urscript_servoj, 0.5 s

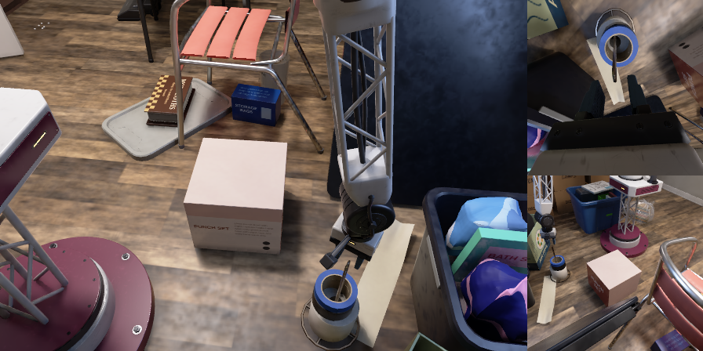R joints -8 50 29 88 -1 13 -55, 803 110 373, 1 0 -100, -90 44 -1, 38. Camera 665 -369 1125, -9 68 -73, 99 13 0
servoj([-0.1407, 0.8666, 0.5133, 1.5301, -0.0095, 0.2268, -0.9604])
rq_move(152)

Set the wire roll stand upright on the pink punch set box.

servoj([-0.1408, 0.9301, 0.5225, 1.4795, -0.0122, 0.2044, -0.9577])
